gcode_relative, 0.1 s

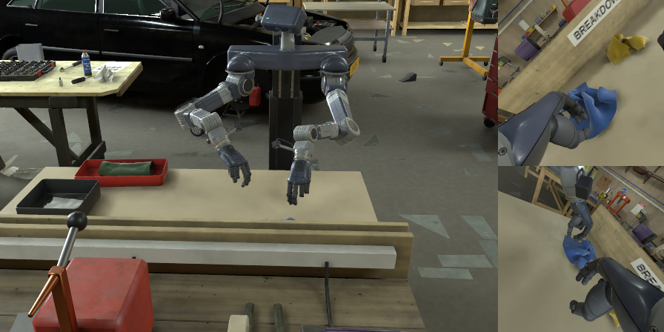R 628 -178 933, 7 8 -99, 70 71 11, 38, tips 15 20 125, 24 73 126, 6 73 125, -10 40 66, -22 39 59. L 712 18 906, 7 -1 -100, -98 20 -7, 14, tips 15 -32 125, 23 -61 125, 6 -61 125, -10 -40 66, -22 -39 59. Base. Camera 2220 -55 1744, -90 -5 -43, -5 100 -1

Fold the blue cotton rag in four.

T1 G91 G1 X0.0 Y0.0 Z0.0 A0.0 B0.0 C0.0 S37.8
T2 G91 G1 X1.0 Y-0.5 Z-3.9 A0.0 B0.8 C0.0 S13.7
